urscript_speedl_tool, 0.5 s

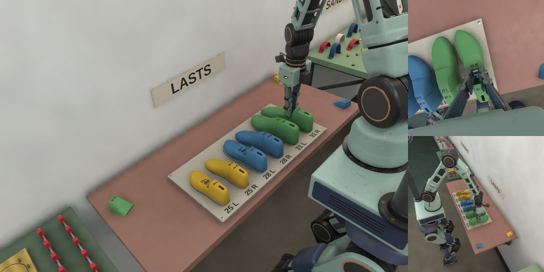R 248 657 895, 0 100 0, 75 0 66, 15. Base. Camera 724, -6 64 76, 100 10 0

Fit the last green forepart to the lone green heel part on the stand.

speedl(in_tool([0.000, 0.000, -0.008, -0.01, 0.00, 0.00]), a=5)
rq_move(206)
set_base([0.000, 0.000, 0.000])
